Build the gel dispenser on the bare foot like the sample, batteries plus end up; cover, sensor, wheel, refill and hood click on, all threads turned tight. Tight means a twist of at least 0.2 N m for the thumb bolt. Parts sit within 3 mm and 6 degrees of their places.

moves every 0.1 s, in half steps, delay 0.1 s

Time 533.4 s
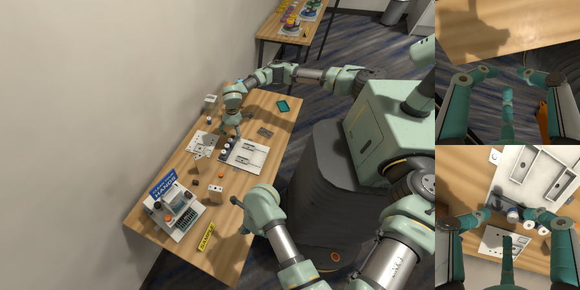C553 R506694419499600500451500413065t500459647i534520646m465520647e561640464 L519686299500600500514500599034t500525647i522488647m478487647e550624236

R627498617499468498500
R631502620501468497500
R631504620502468499500
R632504617502468499500
R632504617500468500500
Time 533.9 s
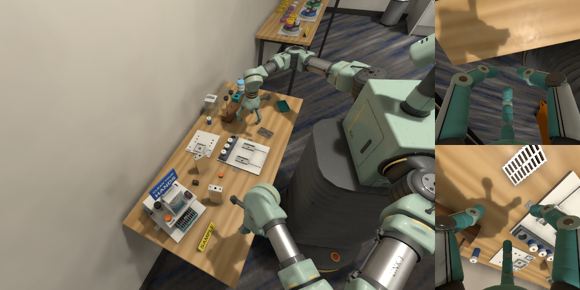C553 R531693442500600500471500404079t500452647i541524647m459524647e587637486 L520686299500600500514500599034t500525647i522488647m478487647e550624236

R632504617499468498500
R630502618500468500500
R630502618502468499500
R630502618502468499500
R632504617502468499500
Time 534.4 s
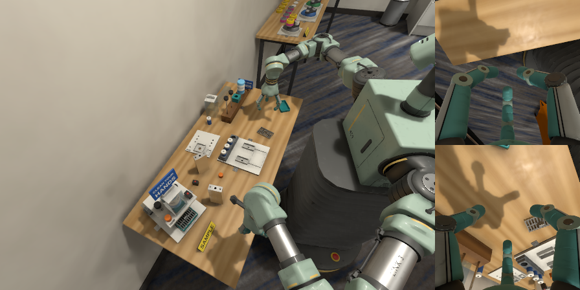C553 R557694466499600500493500400079t500452647i541524647m459524647e621631497 L520686299500600500514500599034t500525647i522488647m478487647e550624236

R628510615500468500500
R611532597500472500500
R587556576500480500500
R554570547502486499500
R528566523
